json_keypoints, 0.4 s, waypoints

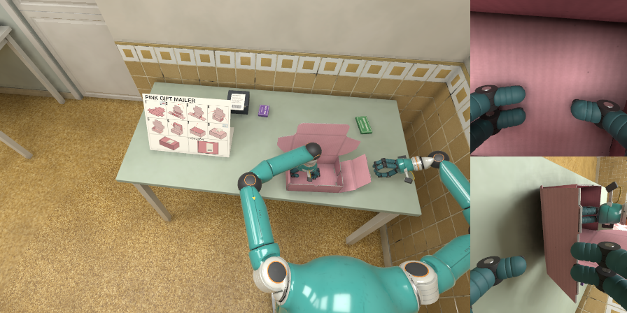R 552 -245 99, 2 85 -52, 1 52 85, 39, tips 0 -29 129, 12 28 131, -12 28 131. L 566 50 2, -1 -2 -100, 1 100 -2, 40, tips 0 29 129, 12 -29 131, -12 -29 131. Base. Camera -15 318 1174, 51 5 -86, 4 -100 -3
{"right": {"points": [549.2, -347.8, 161.4, 551.3, -260.8, 73.7, 552.2, -230.0, 124.3], "thumb": [0.0, -28.9, 129.3], "index": [11.5, 27.5, 130.6], "middle": [-11.5, 27.6, 130.6]}, "left": {"points": [567.1, 52.1, 122.2, 566.4, 80.3, 1.8, 565.9, 20.1, 2.7], "thumb": [0.0, 28.8, 129.2], "index": [11.5, -28.6, 130.6], "middle": [-11.5, -28.5, 130.6]}, "base": [0.0, 0.0, 0.000]}

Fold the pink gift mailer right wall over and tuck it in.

{"right": {"points": [552.0, -293.2, 122.6, 553.8, -203.6, 37.5, 554.8, -174.3, 88.8], "thumb": [0.0, -28.9, 129.4], "index": [11.5, 27.8, 130.7], "middle": [-11.5, 27.9, 130.7]}, "left": {"points": [567.8, 52.0, 108.9, 565.4, 83.8, -10.9, 564.8, 20.7, -11.1], "thumb": [0.0, 28.6, 129.4], "index": [11.5, -28.6, 132.5], "middle": [-11.5, -34.7, 134.6]}, "base": [0.1, -0.1, 0.000]}
